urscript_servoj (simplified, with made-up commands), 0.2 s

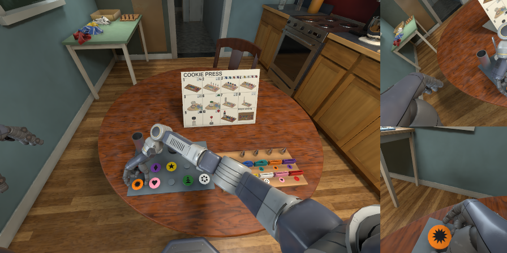R joints -19 54 -45 37 84 -77 -44, 387 192 773, -53 2 -85, 0 100 2, 36, tips 16 12 124, 15 82 125, 6 44 74, -10 40 66, -22 39 59. L joints 96 77 -40 122 91 -104 19, 322 370 1081, 0 0 -100, -100 0 0, 96, tips 15 12 123, 21 -106 124, 4 -106 125, -13 -107 122, -28 -104 102. Torso joints 530. Base. Camera 112 -4 1391, 68 -6 -73, -8 -100 0
right: servoj([-0.3361, 0.9349, -0.7905, 0.6542, 1.4707, -1.3481, -0.7628])
right: rq_move(159)
right: set_thumb([0.016, 0.012, 0.124])
right: set_index([0.015, 0.082, 0.125])
right: set_middle([0.006, 0.044, 0.074])
right: set_ring([-0.010, 0.040, 0.066])
right: set_little([-0.022, 0.039, 0.059])
left: servoj([1.6830, 1.3479, -0.7029, 2.1320, 1.5930, -1.8151, 0.3290])
left: rq_move(0)
left: set_thumb([0.015, 0.012, 0.123])
left: set_index([0.021, -0.106, 0.124])
left: set_middle([0.004, -0.106, 0.125])
left: set_ring([-0.013, -0.107, 0.122])
left: set_little([-0.028, -0.104, 0.102])
set_torso([0.530])
set_base([0.000, 0.000, 0.0000])

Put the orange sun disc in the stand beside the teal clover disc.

right: servoj([-0.3354, 0.9314, -0.7905, 0.6551, 1.4706, -1.3463, -0.7650])
right: rq_move(194)
right: set_thumb([0.015, 0.023, 0.124])
right: set_index([0.015, 0.070, 0.125])
right: set_little([-0.021, 0.039, 0.059])
